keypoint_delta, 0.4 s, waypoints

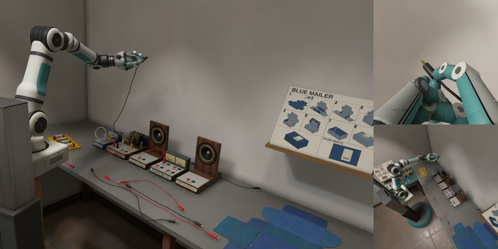R -240 159 1633, 99 -10 12, 1 80 59, 20, tips 0 24 110, 9 -6 143, -16 -19 81, -5 4 143, -16 -5 147. Base. Camera 787, 3 30 95, 100 -9 0

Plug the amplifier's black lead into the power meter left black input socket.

R510540450500504503500496497t500505490i491507493m503502512r508493493l500500500 B500500500
